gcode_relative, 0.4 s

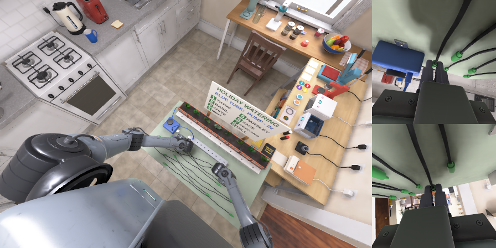R 301 -299 922, -1 -73 -68, 100 -5 5, 9. L 305 241 917, 0 70 -71, -99 -9 -9, 9. Base. Camera 202 31 1890, 25 19 -95, 60 -80 0

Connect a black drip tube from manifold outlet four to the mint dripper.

T1 G91 G1 X3.3 Y29.0 Z26.1 A9.5 B-5.1 C-6.0 S0.3
T2 G91 G1 X1.4 Y-5.7 Z27.6 A-12.0 B-7.0 C8.8 S0.0
